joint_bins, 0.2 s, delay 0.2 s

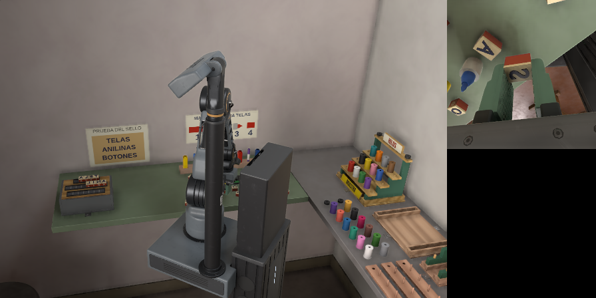R joints 77 16 138 0 27 8, 127 -293 58, 0 0 -100, -100 -9 0, 23. Torso joints 526. Base. Camera -564 1139 1095, 39 -79 -47, -89 -45 3

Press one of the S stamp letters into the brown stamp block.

92 116 123 128 144 181 0 128 128 128 128
